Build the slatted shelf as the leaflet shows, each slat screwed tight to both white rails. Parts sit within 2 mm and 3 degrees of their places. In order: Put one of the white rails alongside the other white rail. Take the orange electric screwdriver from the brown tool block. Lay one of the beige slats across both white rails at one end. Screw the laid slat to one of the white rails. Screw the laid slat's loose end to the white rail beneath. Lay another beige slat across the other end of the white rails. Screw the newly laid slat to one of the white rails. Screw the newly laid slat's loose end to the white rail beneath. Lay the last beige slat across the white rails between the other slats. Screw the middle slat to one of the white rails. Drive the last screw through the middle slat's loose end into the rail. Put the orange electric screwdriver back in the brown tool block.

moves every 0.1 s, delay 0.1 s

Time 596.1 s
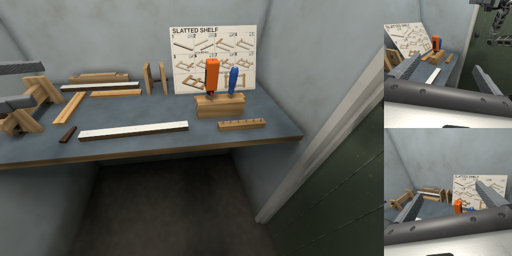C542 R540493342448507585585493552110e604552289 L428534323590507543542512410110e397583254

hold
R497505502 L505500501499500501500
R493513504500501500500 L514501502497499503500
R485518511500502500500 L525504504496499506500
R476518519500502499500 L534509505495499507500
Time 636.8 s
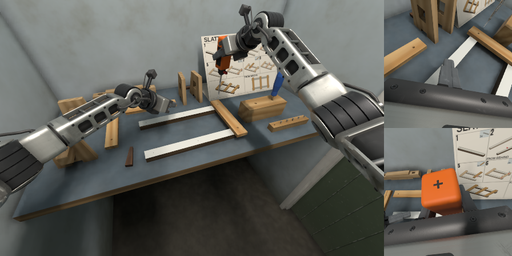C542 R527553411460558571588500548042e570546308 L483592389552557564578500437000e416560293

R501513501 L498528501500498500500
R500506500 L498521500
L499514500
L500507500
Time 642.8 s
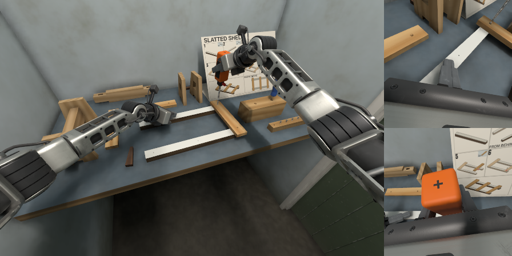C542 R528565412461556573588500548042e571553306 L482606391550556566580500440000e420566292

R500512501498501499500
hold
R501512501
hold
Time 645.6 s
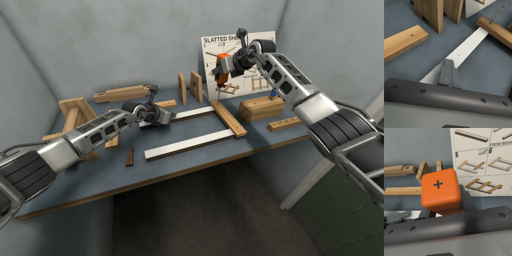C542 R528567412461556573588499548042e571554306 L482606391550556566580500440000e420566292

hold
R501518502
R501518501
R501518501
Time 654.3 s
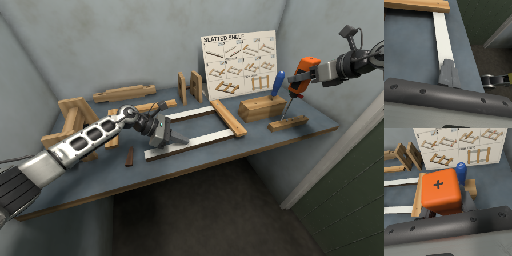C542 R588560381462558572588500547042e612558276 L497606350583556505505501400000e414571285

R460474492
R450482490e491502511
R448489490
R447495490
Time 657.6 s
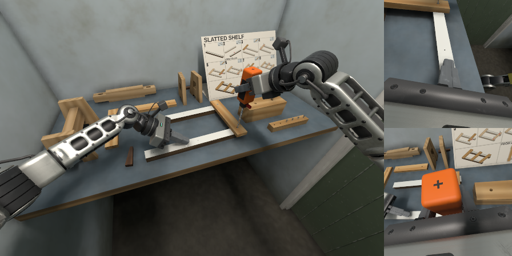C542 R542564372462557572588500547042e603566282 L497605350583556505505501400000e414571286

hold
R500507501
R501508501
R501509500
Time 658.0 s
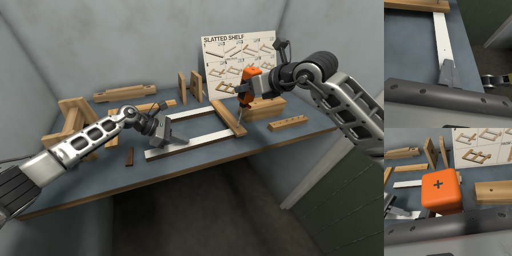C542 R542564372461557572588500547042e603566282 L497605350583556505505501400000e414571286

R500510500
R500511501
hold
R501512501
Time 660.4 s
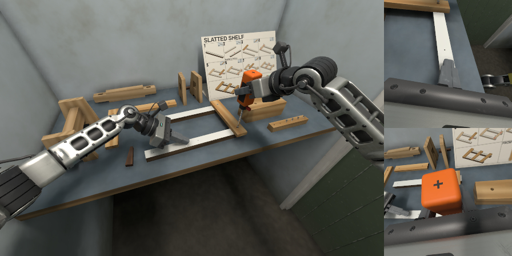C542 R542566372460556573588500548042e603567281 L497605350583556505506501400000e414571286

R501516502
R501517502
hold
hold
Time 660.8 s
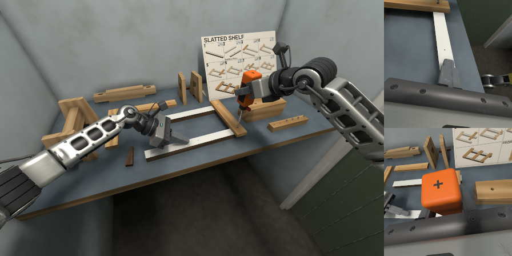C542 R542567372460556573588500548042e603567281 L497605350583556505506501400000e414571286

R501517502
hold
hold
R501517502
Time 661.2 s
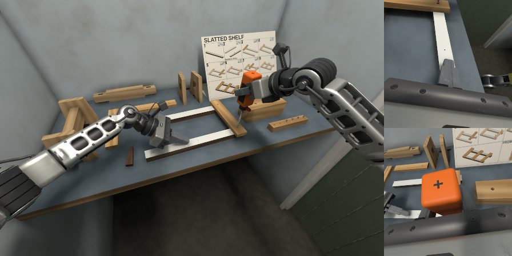C542 R542567372460556573588500548042e604567280 L497605350583556505506501400000e414571286

hold
R501517502
hold
R501517502
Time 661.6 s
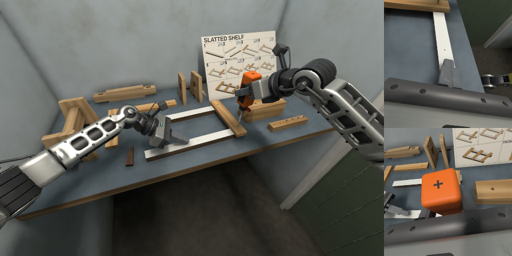C542 R542567372460556573588500548042e604567280 L497605350583556505506501400000e414571286

R501517502
R501518502
hold
hold
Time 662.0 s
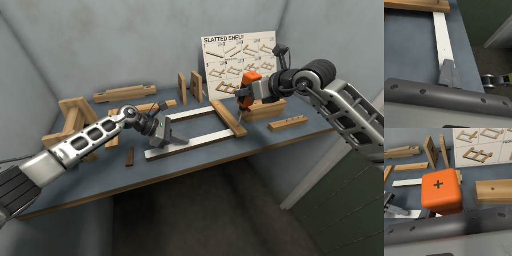C542 R542567372460556573588500548042e604567280 L497605350583556505506501400000e414571286

hold
hold
hold
hold
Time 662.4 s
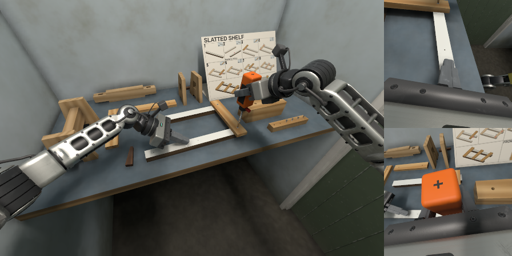C542 R542568372460556573588500548042e604567280 L497605350583556505506501400000e414571286

hold
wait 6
R500512503
R500508503
R500505503
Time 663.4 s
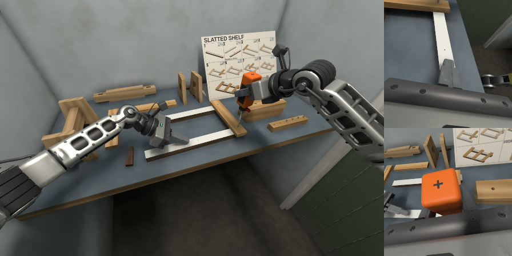C542 R542568372460556572587500549042e604567280 L497605350583556505506501400000e414571286

R500500502
R500490502
R502480502 L499504499
R512471503 L499496499
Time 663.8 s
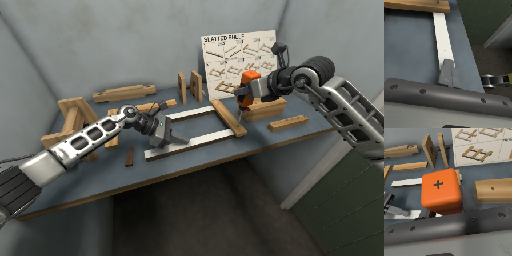C542 R542567372462558572588500547042e602566281 L497605350583556505505501400000e414571286

R525471505 L499485500499499502500
R539476508 L498471504500496502500
R549483510 L493464509500493503500
R553490511 L484462519499488504500
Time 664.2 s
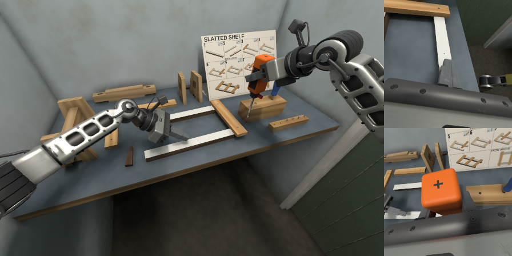C542 R552555374462558572588500547042e606560282 L497599350581558506508500400000e412567286

R554495512 L476463527499485505500
R555500512 L471468532499484505500
R554503511e505496496 L468473533498483505500
R549508510 L467478531498482505500
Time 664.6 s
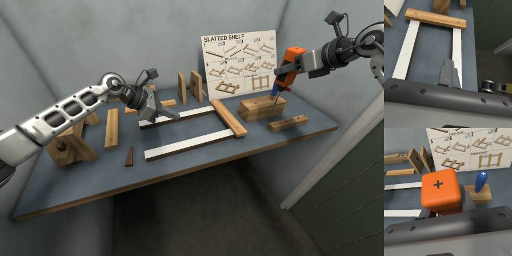C542 R576553379461558572588500547042e611556278 L487583361574563522528500404000e407557289

R541514509 L468481528498482506500
R529519506 L468485525497482506500
R517522503 L470488523497482505500
R507520501 L470491520497482505500
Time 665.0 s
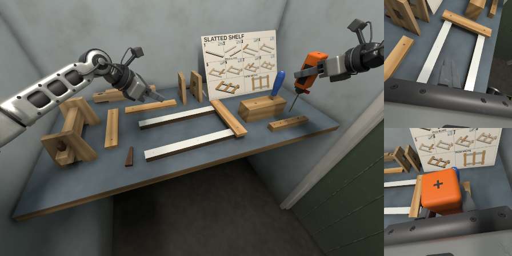C542 R593559383461558572588500547042e612556277 L473575373561570537553500415000e404549291

R502514500 L471493517496482505500
R500507499 L472495515496482504500
L473496513496482504540
L472497511495483504540
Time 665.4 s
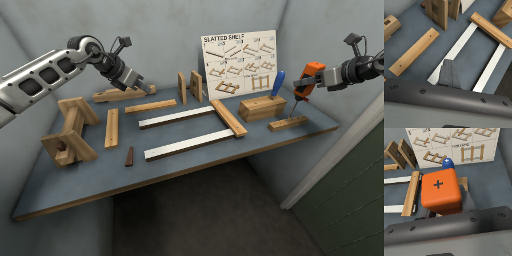C542 R596565383462558572588500547042e612558276 L461571381544576547574500432000e404543292

L473499509495483503540
L474501508495482503531
L473503506495482503500
L474503504495482503500
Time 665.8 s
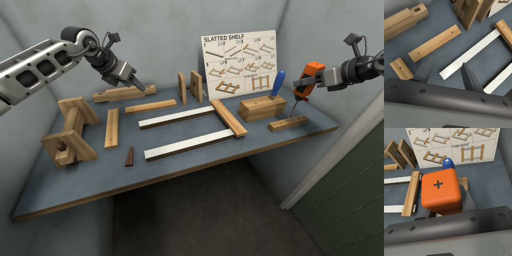C542 R595565383462558572588500547042e612558276 L449571386527582551589499454065e405539293

L473506502494482502500
L474508500494482502500
L473510498494482501500
L473513495494483501500
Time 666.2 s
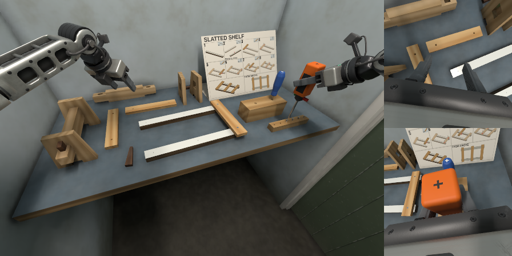C542 R595565383462558572588500547042e612558276 L439573387512586549597500477065e405537294

L473516493494483501500
L474521491494482500500
L475526489494482499500
R499500500 L477530489495484499500
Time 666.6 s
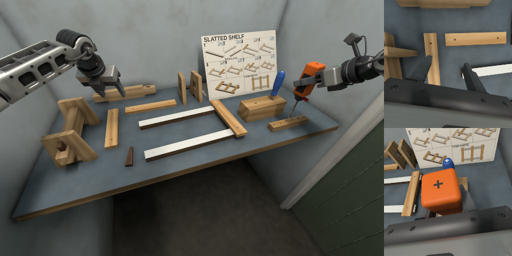C542 R595565383462558572588500547042e612558276 L427579385499590543600500503065e405538293

L481532490496486500500
L487531494497489500500
L492528498498493499500
L497521501499497499500
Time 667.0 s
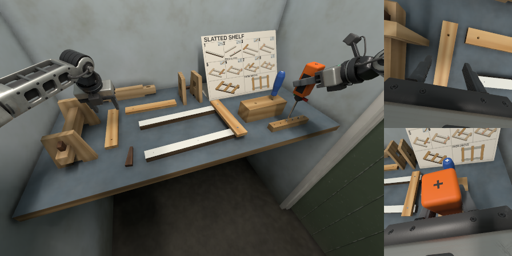C542 R595565383462558572588500547042e612558276 L417594380490593534596500528065e404543292

L499514502499499500500
L500507502
hold
hold
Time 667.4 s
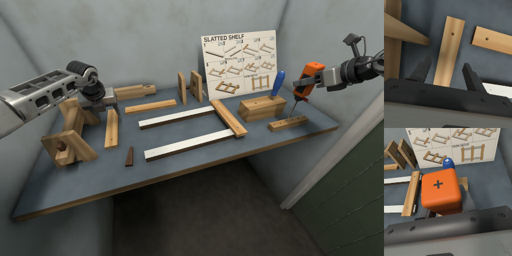C542 R595565383462558572588500547042e612558276 L416600381490594532595500531065e406545293

hold
L499508502
L498517504
L498521505
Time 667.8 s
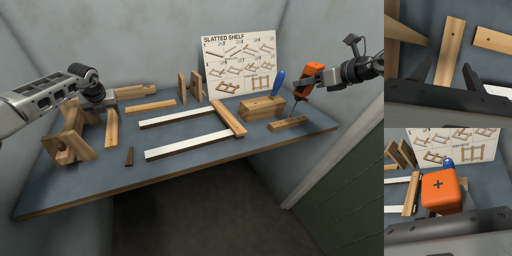C542 R595565383462558572588500547042e612558276 L416602381490594532595500531065e407546293

L498520505
L499516504
L499512503
hold
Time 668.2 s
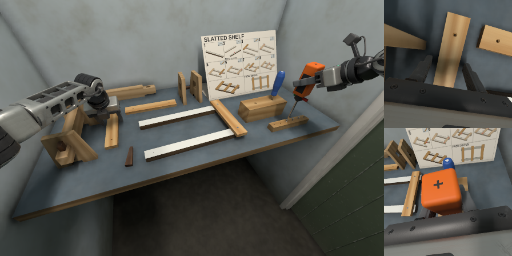C542 R595565383462558572588500547042e612558276 L415611383490594532595500531065e411549295

L500501501
hold
L500500500500500500460
L500500500500500500460
L500500500500500500460
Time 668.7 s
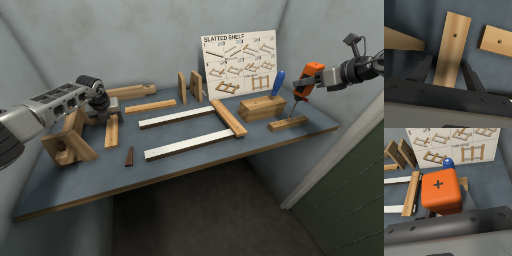C542 R595565383462558572588500547042e612558276 L415612384490594532595500531056e412549295

L500500500500500500490
L500500500500500500490
L500500500500500500490
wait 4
L500491500
L501481499
L507472497
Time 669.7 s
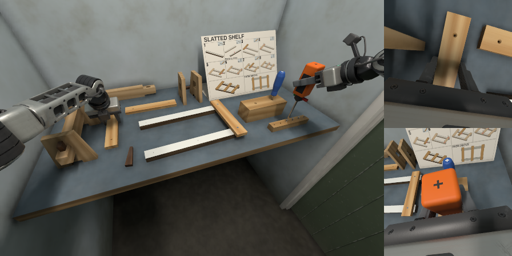C542 R595565383462558572588500547042e612558276 L415612384490594532595500531043e412549295

L515471493
L528474488
L538480483500499500500
L544485481
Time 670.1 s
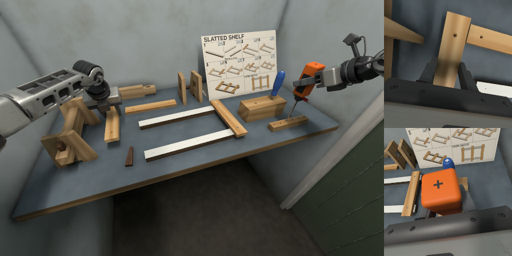C542 R595565383462558572588500547042e612558276 L422599381490594533595500531043e408545294

L546489481499499500500
L546494481499499500500
L545499481
L541505482500499499500
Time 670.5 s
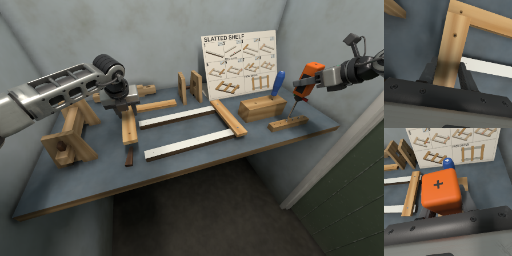C542 R595565383462558572588500547042e612558276 L442594373489594532595500532043e409544294

L534509486
L522515491499499500500
L512520495
L505519498
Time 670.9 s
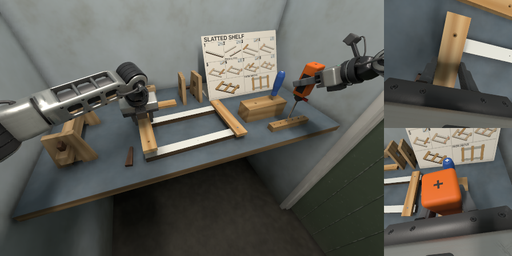C542 R595565383462558572588500547042e612558276 L456598367488594532594500534043e413547296

L501513499
L499506500
hold
hold
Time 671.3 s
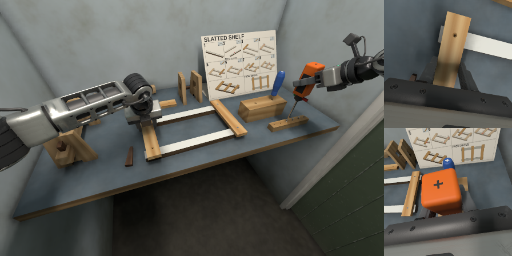C542 R595565383462558572588500547042e612558276 L458604366488594531594500534043e415549296

hold
L500501499
L500503499501500500500
L500504500
L499504500
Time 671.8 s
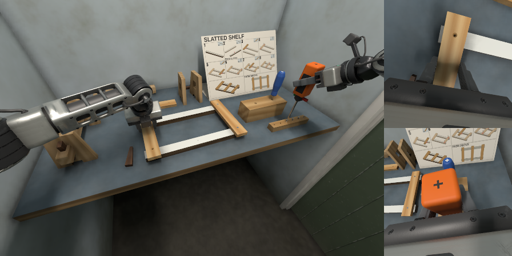C542 R595565383462558572588500547042e612558276 L458605366488594532594500534043e414550296

L500504499
L500503499
L500501500
hold
hold
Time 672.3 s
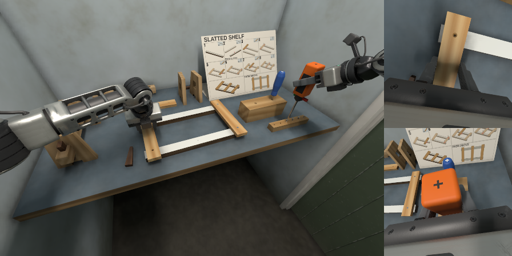C542 R595565383462558572588500547042e612558276 L457606366488594532594500534043e414551296

R500500500 L500501500500500500514
R500502500 L500499500
R500504500 L500490500
R500504499 L500480500501501500460
R501504499 L503476499502505500460
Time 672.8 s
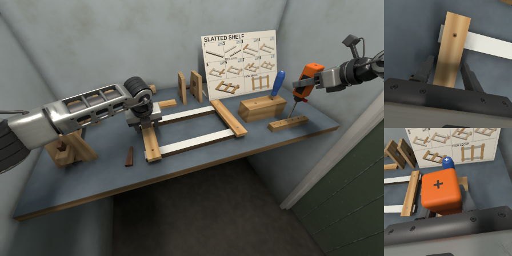C542 R595567384462558572588500547042e612558276 L458605366489594532594500534057e414550296

R501504499 L508477498504509501460
R500504499 L515481498506513502482
L520487497507516502500
R500505500 L522493497507518501500
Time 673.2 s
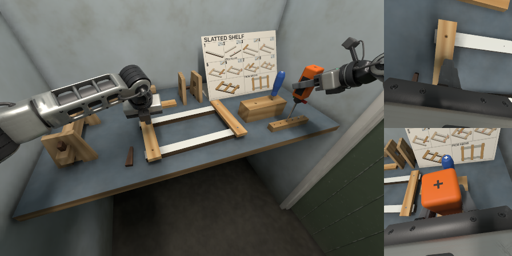C542 R596568383462557572588500547042e612559275 L460596366491592537597500525000e412546296

L522496497507518500500
L522497496507518500500
R500502500 L522498496508517500500
R500500500 L521499496508517499500e493500496
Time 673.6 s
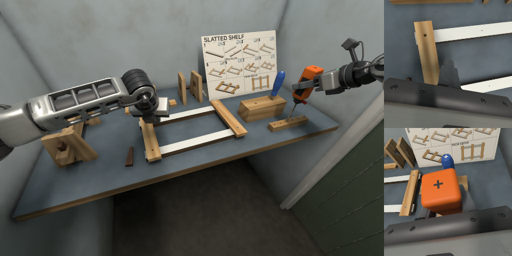C542 R596568383462558572588500547042e612559275 L471593364503587549600500495000e410547295

R499496501 L521499496507518498500
R499488501 L521499496507518498500
R499477500 L521501495507517498500
R499469499 L521500495507517497500
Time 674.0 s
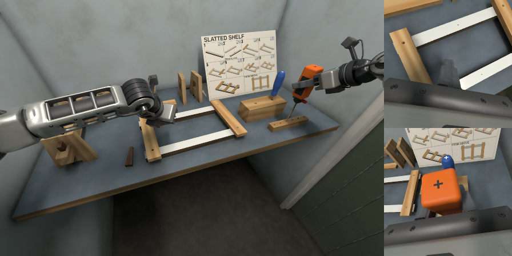C542 R595568383462558572588500547042e612558276 L479592362516582556596500472000e408547293

R495466500 L521500495507518496500
R481465500500499500500 L521502495507518496500
R466465500500498500500 L521502494506517496500
R455470500 L522503493506517495500
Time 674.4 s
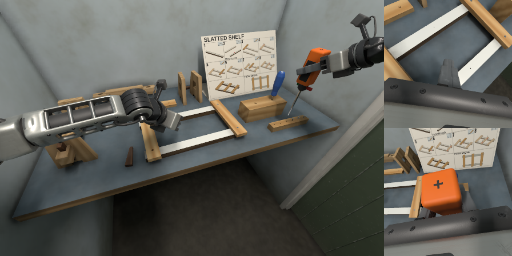C542 R592553383461558572588500547042e611553279 L489593360537573557583500445000e406550292

R451478499500498500500 L523504493506518494500
R448483499e483502517 L523505493505518494500
R447486499500498500500e482500518 L523507492505517495500
R446489500e481499518 L522510492504516495500
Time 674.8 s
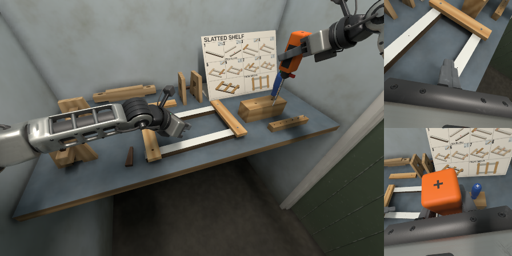C542 R571543383460558571587500550042e606551286 L499594357557565550566500425000e407552291

R447491500500498500500 L519513493503515495500
R446493499500498501500 L511517496503510496500
R446493499501498501500 L505520498502506498500e505506500
R446494499501498500500 L501518498e504505500
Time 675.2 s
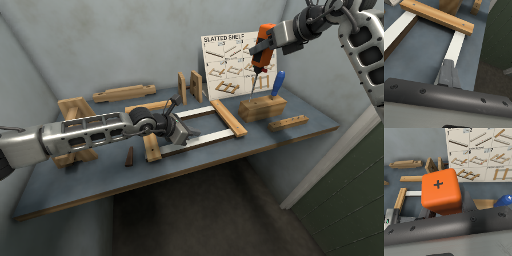C542 R548539384458558569586500552042e597551294 L507600354571558540549500413000e409555292

R446496499500498500500 L500515499
R445497499500498500500 L499509499
R446498500500498500500 L499504499
R446499500500498500500 L499504499499500500500
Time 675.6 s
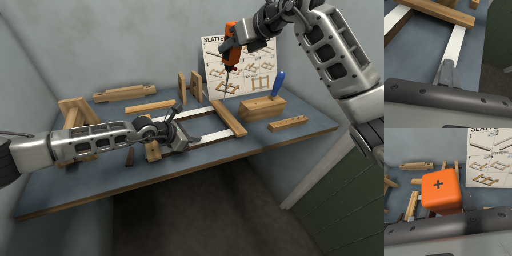C542 R524538384456558568584500554042e585549302 L507606354572557539547501412000e411557292

R446500500500498500500
R446500499500498500500
R446501499500498500500
R446503500500498500500e460496506
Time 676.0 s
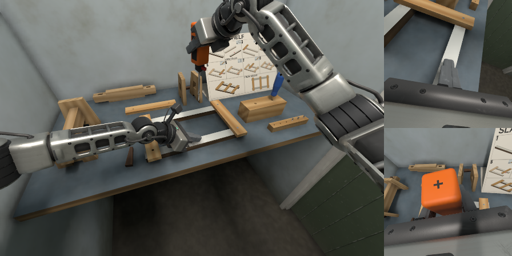C542 R503538384454558567583500556042e570547308 L507606354573556539547500412000e410557291

R447504500500498500500
R447506499500498501500
R447508499501498501500
R448512500
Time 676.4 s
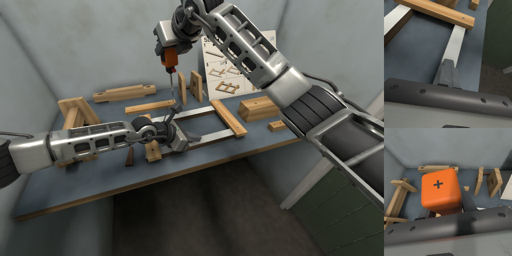C542 R476540384452558565581500559042e552544310 L507605354573556539547500412000e410557291

R450516500500499500500
R457521500500498500500
R467524499e476497495
R480527500e488502496
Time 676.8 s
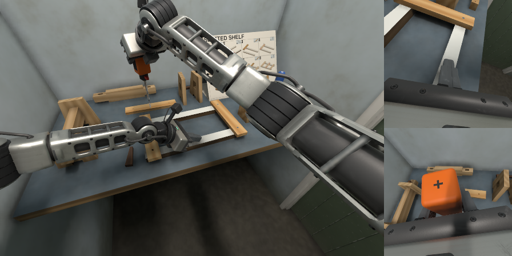C542 R457545384451558565580500561042e536541308 L507605354573556539547500412000e410557291

R490525501e496504498
R497522500e502505500
R501515500e504504501
R501507500
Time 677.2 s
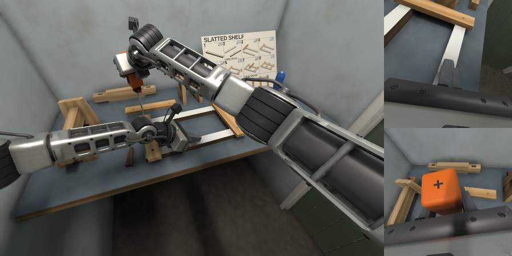C542 R449557384450558565579500561042e533543307 L507606354573556539547500412000e410557291

hold
hold
hold
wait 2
R501501501
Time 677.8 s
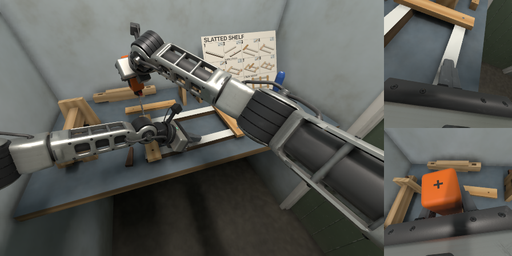C542 R449559384450558564579500561042e533543307 L507606354573556539547500412000e410557291

R501503501
R501506501
R501507500
R501508500
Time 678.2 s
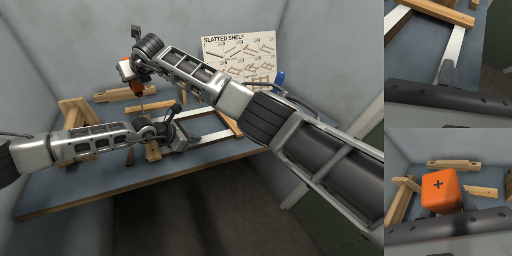C542 R449561384450558564579500561042e533544307 L507606354573556539547500412000e410557291

R500507500
R500505500
R500504500
R500503500
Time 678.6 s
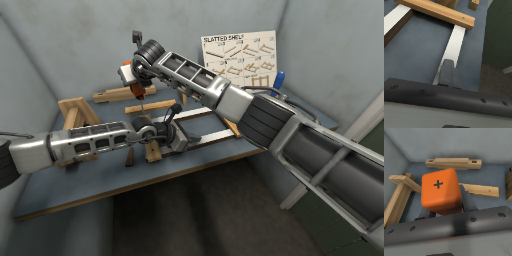C542 R449564384450558564579500561042e534546306 L507606354573556539547500412000e410557291

R501503500
hold
hold
hold
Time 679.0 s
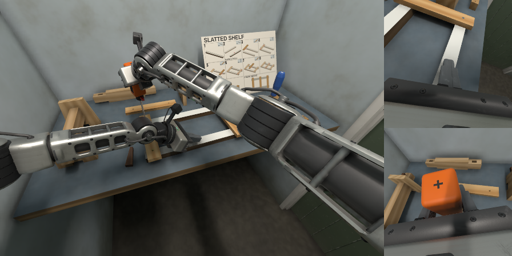C542 R449565384450557565579500561042e534546306 L507606354573556539547500412000e410557292

R500503500
R500504500 L499504500
R501505500
hold
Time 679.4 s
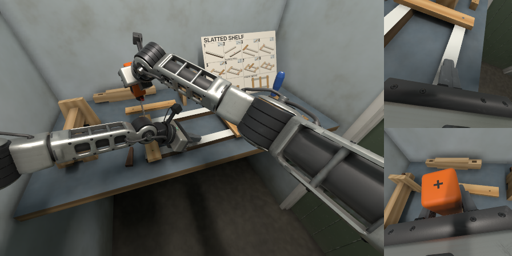C542 R449565384450557565579500562042e534546307 L507606354573556539547500412000e410557292

R501506501
hold
R501507501
R501508501
